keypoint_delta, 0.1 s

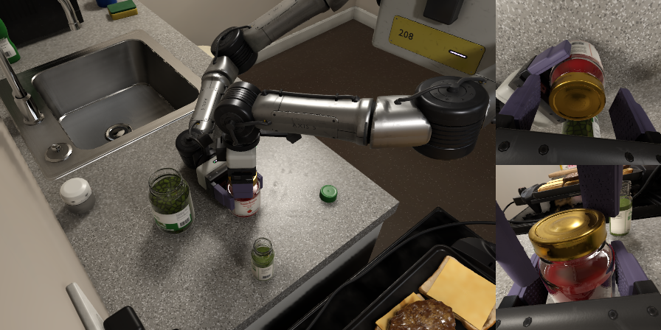R -27 685 554, 68 0 -74, -74 0 -68, 71. L -27 634 553, 0 100 0, 1 0 -100, 82. Base. Camera 740, -2 74 68, 100 3 0

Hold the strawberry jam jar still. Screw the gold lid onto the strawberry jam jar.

R500500500493500492508500506 L500496500501500500499500500 B500500500
